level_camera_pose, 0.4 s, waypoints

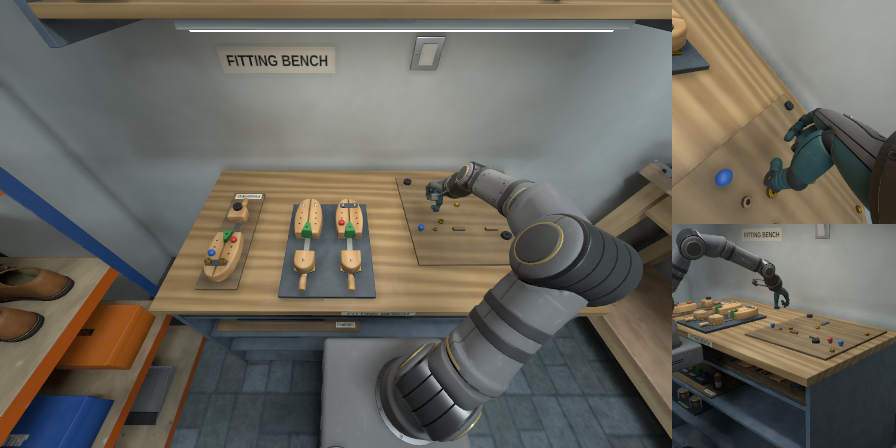R 307 531 541, 0 100 0, -7 0 100, 17, tips 14 19 91, 14 60 91, 5 37 62. Base. Head 0 49. Camera 622, 0 76 65, 100 0 0
R577633385500600500493500600017t500500500i500500500m500500500 B500500500 E500500

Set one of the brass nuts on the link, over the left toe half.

R592645384500600500518500598017t500499500
